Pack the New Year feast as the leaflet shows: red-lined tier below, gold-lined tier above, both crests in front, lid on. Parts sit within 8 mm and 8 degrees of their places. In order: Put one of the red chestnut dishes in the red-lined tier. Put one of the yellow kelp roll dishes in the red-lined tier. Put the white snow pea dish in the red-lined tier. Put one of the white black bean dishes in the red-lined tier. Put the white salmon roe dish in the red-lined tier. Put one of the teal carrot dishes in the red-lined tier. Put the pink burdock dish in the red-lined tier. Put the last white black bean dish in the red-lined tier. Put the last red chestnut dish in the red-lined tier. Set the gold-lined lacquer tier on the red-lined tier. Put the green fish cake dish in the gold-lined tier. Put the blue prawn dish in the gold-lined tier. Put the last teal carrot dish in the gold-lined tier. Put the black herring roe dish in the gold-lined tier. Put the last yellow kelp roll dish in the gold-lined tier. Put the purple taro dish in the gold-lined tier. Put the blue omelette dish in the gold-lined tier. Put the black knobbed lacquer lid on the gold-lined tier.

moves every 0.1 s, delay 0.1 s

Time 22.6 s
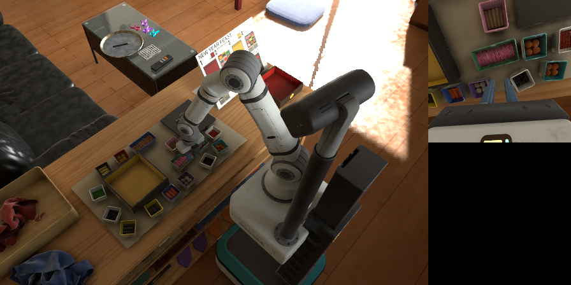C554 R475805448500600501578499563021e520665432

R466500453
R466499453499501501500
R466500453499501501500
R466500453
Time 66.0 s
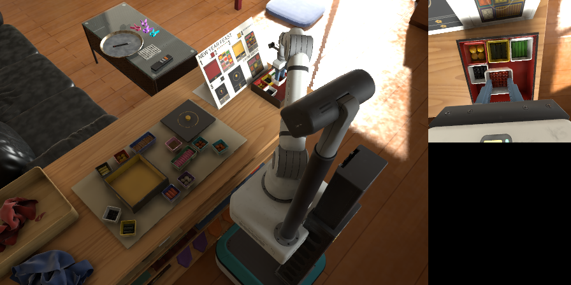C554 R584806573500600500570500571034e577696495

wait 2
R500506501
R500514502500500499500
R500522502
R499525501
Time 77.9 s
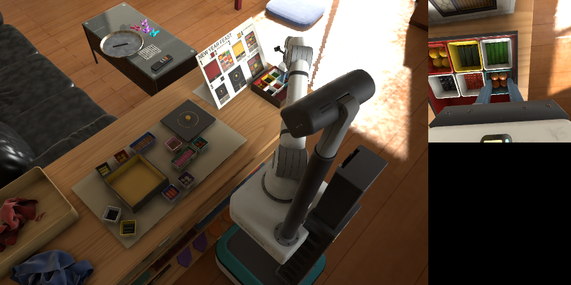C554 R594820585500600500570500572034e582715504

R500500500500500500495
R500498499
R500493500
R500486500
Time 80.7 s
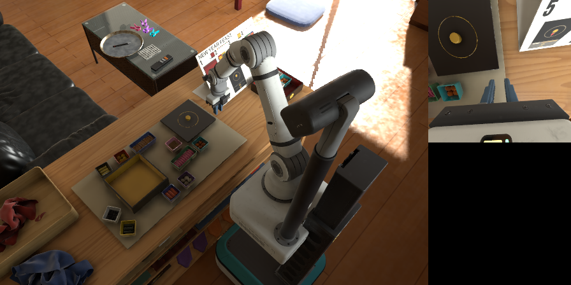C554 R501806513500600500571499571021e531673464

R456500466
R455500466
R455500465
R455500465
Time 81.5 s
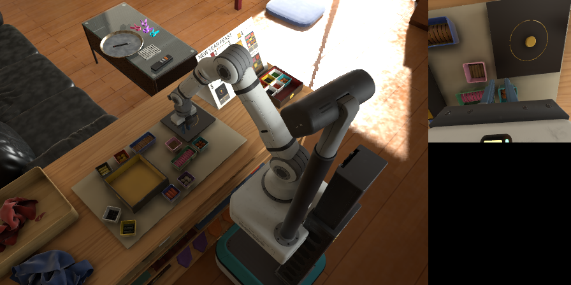C554 R464807484501600500571499571021e512677450

R476513482
R486513490
R494509496
R498505498
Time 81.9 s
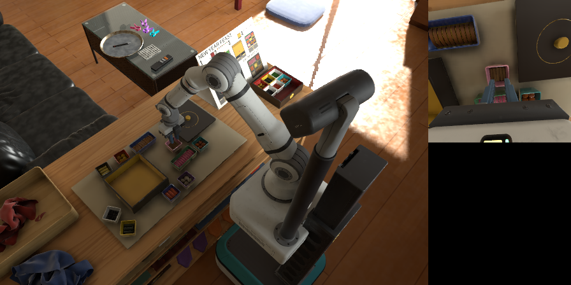C554 R455812478501600500571499571021e506681448

hold
R501501500
hold
hold
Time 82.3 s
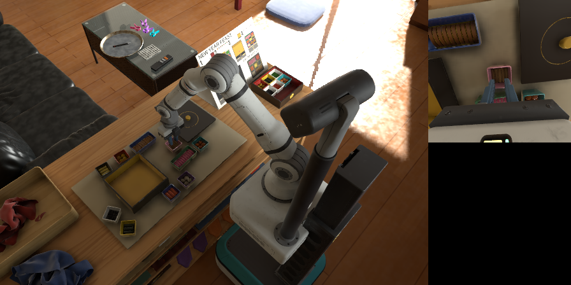C554 R455813477500600500571500571021e505681448

R500500500
R500502500
R500504501
R500506501
R501506501500499501500
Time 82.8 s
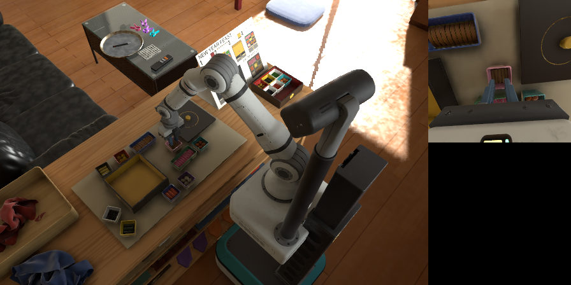C554 R455814478500600500571500571021e505682449

R501506500
R500505500500500500500
R499506500
R500506500
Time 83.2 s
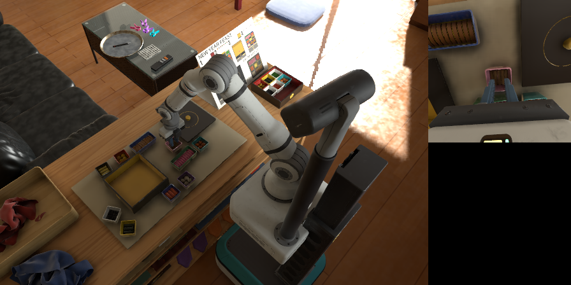C554 R455816478500600500570500571021e504683449

R501505500500500500517
hold
R500501500
hold
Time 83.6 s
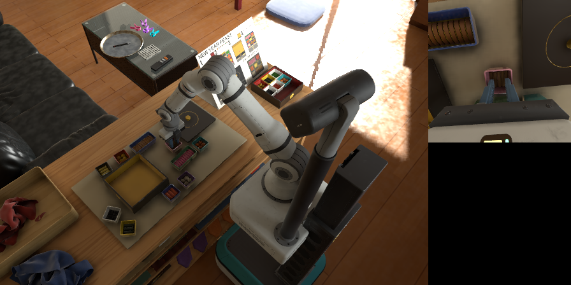C554 R455819478500600500570500571028e503684450

hold
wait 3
R500494500
R501485500
R508473504
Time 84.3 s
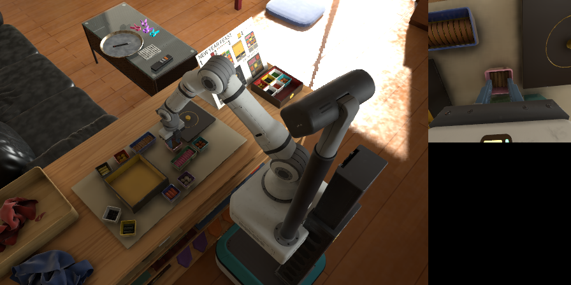C554 R455817478500600500570500571034e504683449

R518466510
R531468518
R541476523
R547485527
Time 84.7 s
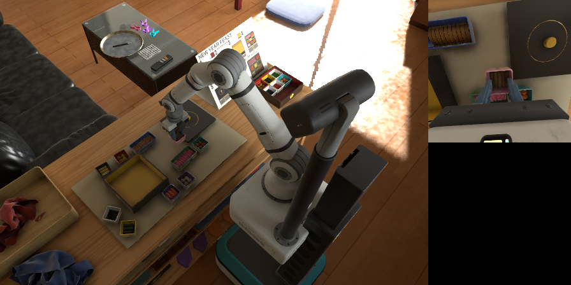C554 R464805483500600500570500571034e516674449

R549490528
R550495529
R551497529
R551498529
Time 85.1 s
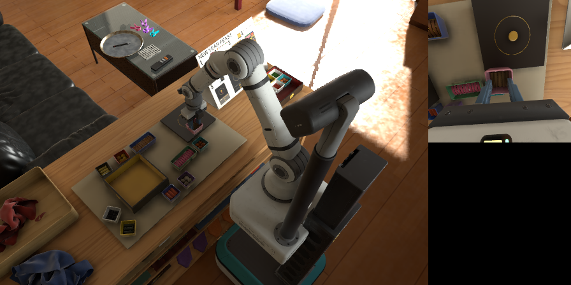C554 R484801495499600500570501571034e528669454

R550499529
R550500529
R550500529
R551500529
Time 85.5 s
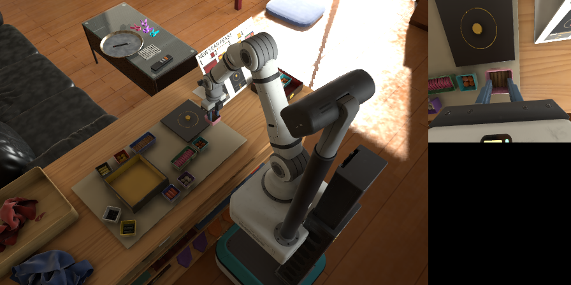C554 R502801505499600500570501571034e536668458

R551500529
R550500529
R550500529
R550500529
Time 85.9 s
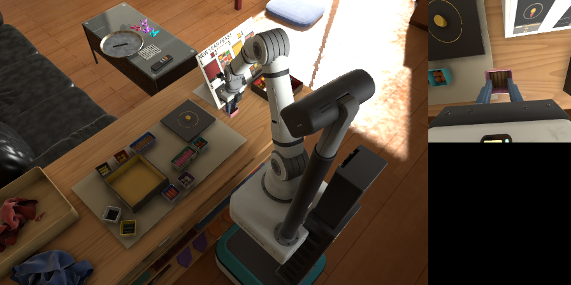C554 R523801517499600499570501571034e546668464

R551500530
R551500529
R550499529
R550499529
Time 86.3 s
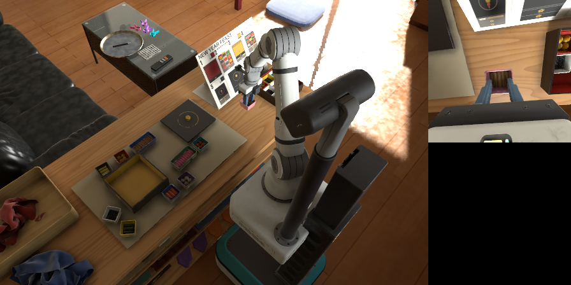C554 R544801529499600499570501571034e556670470

R550500530
R550501529500501499500
R550502528
R547504527501500499500
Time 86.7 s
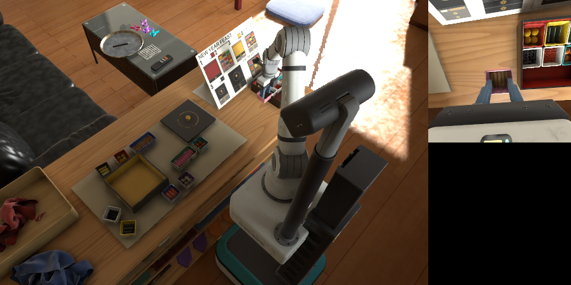C554 R565801541499600499570501571034e567675477

R541506524
R530507517
R519507511
R509506505
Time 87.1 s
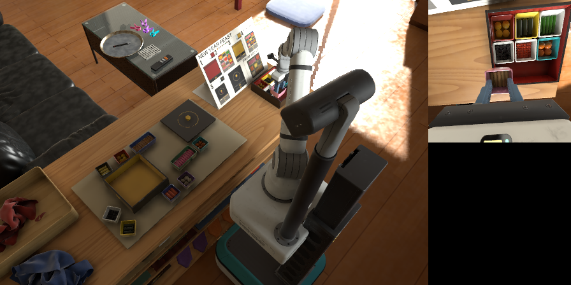C554 R582804551499600500570501571034e576681484

R503504502
R501502501
hold
hold
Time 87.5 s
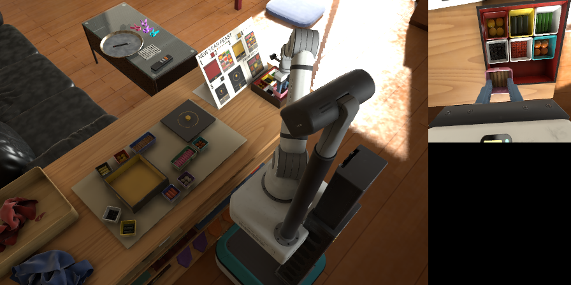C554 R584805552500600500570500571034e576682484

hold
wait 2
R499506500
R499514500
R500522500
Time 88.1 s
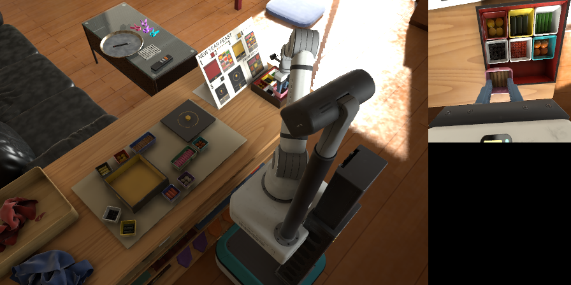C554 R584806552500600500570500571034e576683485

R500525500
R500524500
R500520500
R500513500
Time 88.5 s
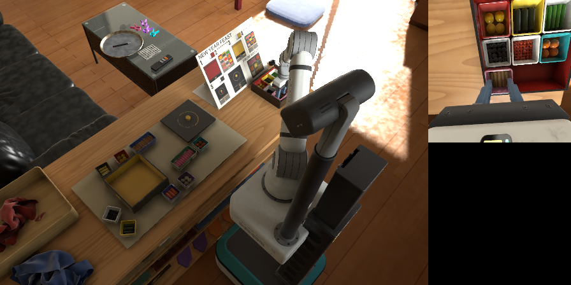C554 R584817552500600500570500571034e577689490

R500507500
hold
hold
R500502500500501499490
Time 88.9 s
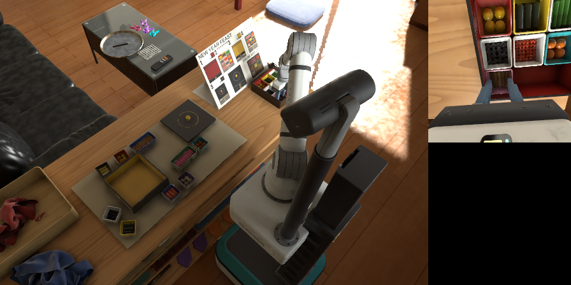C554 R584819552500600500570500571034e577690491

R500502500500501499490
R500502500500500500490
R500501500500500500495
R500496500
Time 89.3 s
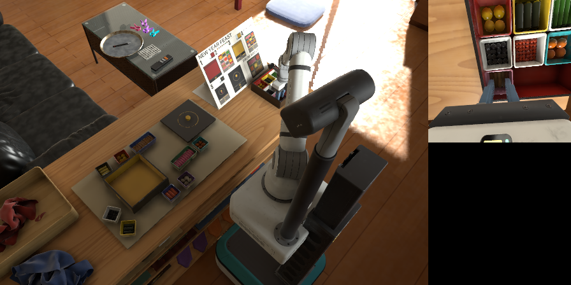C554 R584820552500600500571500571024e577691491

R500489500
R500477499
R498463497
R488462489500499500500
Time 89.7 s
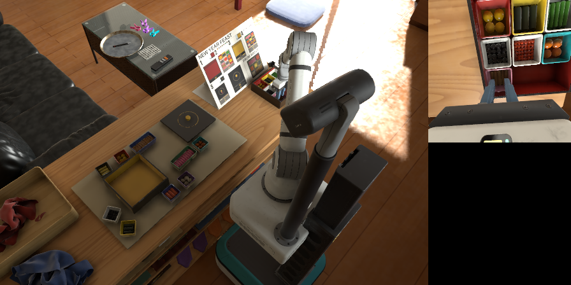C554 R584816552500600500571500570021e577688489

R472474476499497500500
R460488466499496500500
R456495462500496500500
R456498461500496500500
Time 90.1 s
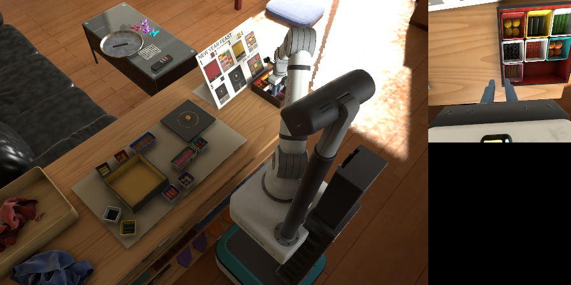C554 R572804542500600500568500573021e569675478

R456499461500496500500
R455499462500496501500
R455499461500495501500
R456499461499495501500
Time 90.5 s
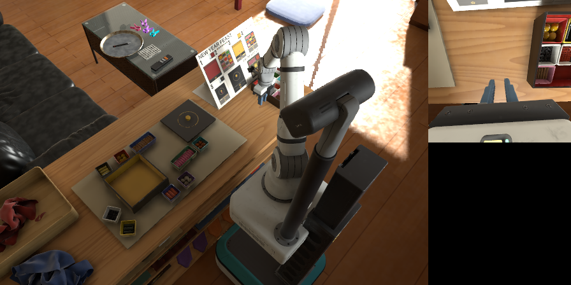C554 R553803526500600501564499577021e559669469

R456500461499496501500
R455500462500496501500
R455500461500496500500
R455499461499496500500
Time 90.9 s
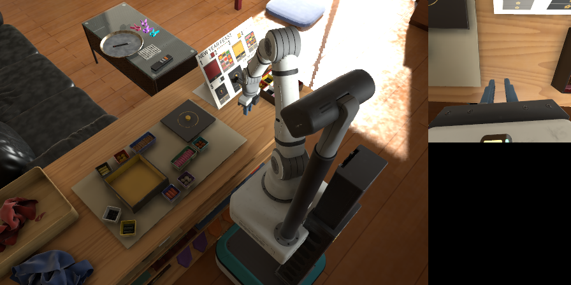C554 R537803511500600500559500581021e552666463

R455500462499496501500
R455500462500496501500
R455500461500496501500
R455500461499496501500
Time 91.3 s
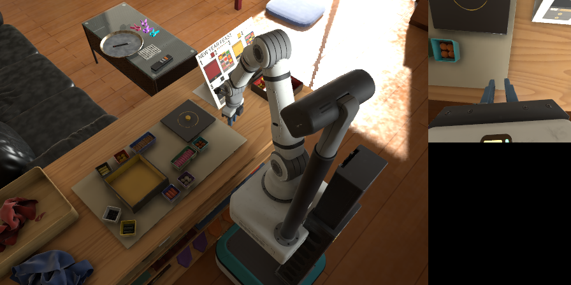C554 R519803495500600500555499584021e543664455

R455500462499496501500
R455500462499496500500
R454499461500496500500
R454500461500496501500
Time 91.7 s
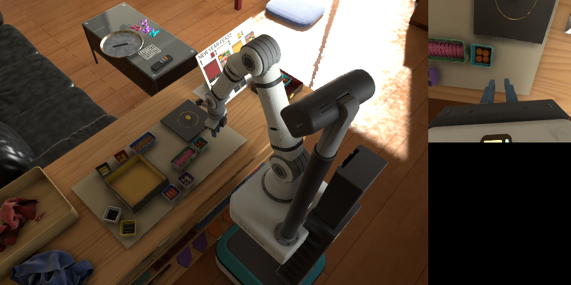C554 R498803477501600500549499587021e531664444

R454500461499496501500
R455500462499496501500
R454500462499496501500
R454500461499496501500
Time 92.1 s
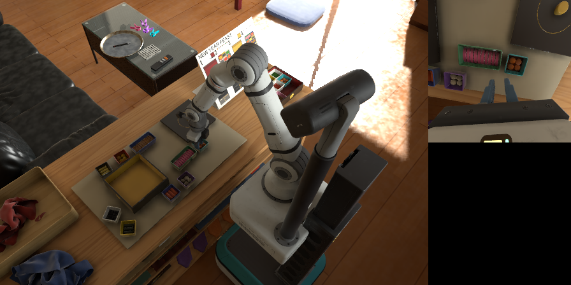C554 R482803463501600500545499590021e524665438

R454500461499496500500
R454499461500496500500
R454499461500496501500
R455500461499497501500
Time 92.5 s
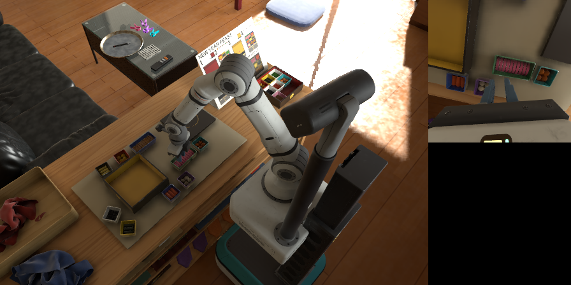C554 R464803447501600500539499592021e514668430

R455500462499497500500
R454500462499496500500
R454500461500496501500
R455500461500496501500
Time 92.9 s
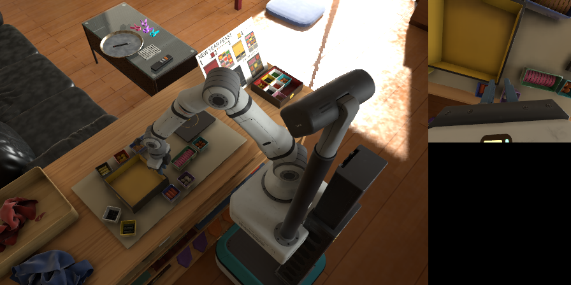C554 R445803431501600500535500594021e505673422

R455499461499496501500
R455499461499496500500
R456500461500496500500
R456502461500496501500
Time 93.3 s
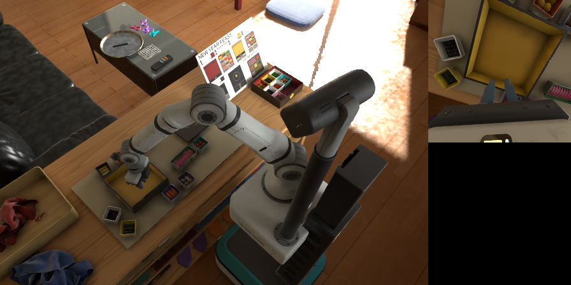C554 R424803413501600500528500596021e493684411

R456504462500496501500
R458508464499496501500
R461514467499496500500
R470518474500497500500
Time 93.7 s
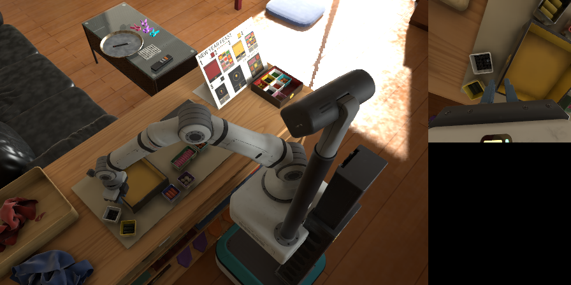C554 R406806397500600500523500597021e483698404

R482518484
R492514493
R498509498
R500505500
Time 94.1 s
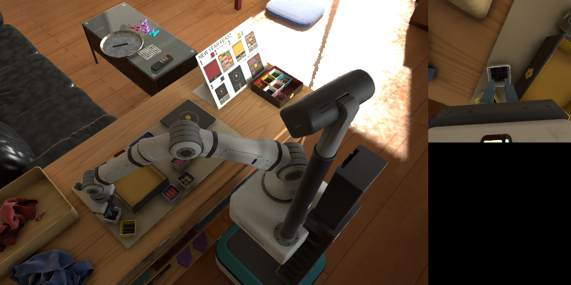C554 R400812391501600501521499598021e479705401

hold
hold
hold
R500500500
